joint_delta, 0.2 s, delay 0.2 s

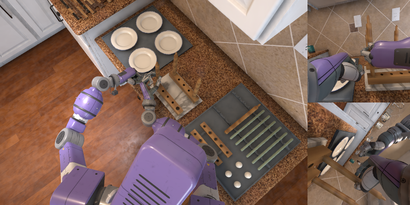R joints 73 5 -74 83 -45 -58 -4, 640 80 177, 90 -43 3, 43 90 0, 16, tips 12 31 124, 24 62 125, 7 62 126, -10 43 56. L joints 66 39 -34 76 93 -46 -18, 626 163 112, 7 -57 -82, -87 36 -33, 0, tips 35 -65 102, 21 -42 63, 5 -40 64, -10 -38 59. Torso joints 418. Base. Camera 192 -50 1118, 31 12 -94, 22 -98 -5

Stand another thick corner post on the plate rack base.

R497501499509501494494512t501494499i500505500m500507500r500499503 L503504497508492501514500t500499500i500500500m500500500r500500501 B500500500
